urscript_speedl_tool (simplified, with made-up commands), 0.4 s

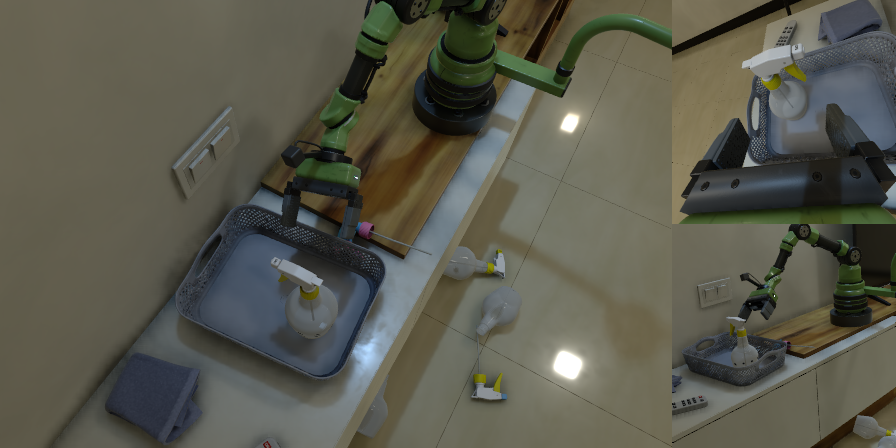R -31 744 441, -20 52 -83, -91 21 35, 94. Camera 1335, 0 86 51, 100 0 0

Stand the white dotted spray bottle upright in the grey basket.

speedl(in_tool([-0.027, -0.012, -0.036, -0.04, -0.09, -0.02]), a=5)
rq_move(0)
